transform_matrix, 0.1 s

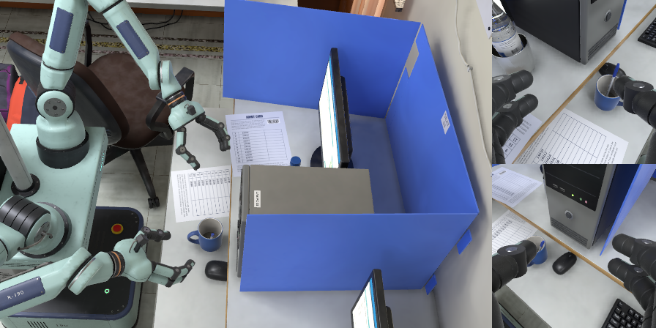R 487 -329 372, 68 47 -57, 57 -82 0, 83, tips 0 -54 177, 15 52 178, -15 52 178. L 557 47 287, 55 -62 -56, -74 -67 0, 89, tips 0 57 177, 15 -55 178, -15 -55 178. Camera 621 -984 1725, 3 57 -82, 100 2 5
right matrix: 0.467 0.571 0.675 0.487 0.324 -0.821 0.469 -0.329 0.822 0.000 -0.569 0.372; gripper: 0.083; thumb: 0.000 -0.054 0.177; index: 0.015 0.052 0.178; middle: -0.015 0.052 0.178
left matrix: 0.374 -0.744 0.554 0.557 -0.414 -0.668 -0.618 0.047 0.830 0.002 -0.558 0.287; gripper: 0.089; thumb: 0.000 0.057 0.177; index: 0.015 -0.055 0.178; middle: -0.015 -0.055 0.178

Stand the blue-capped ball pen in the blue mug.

done
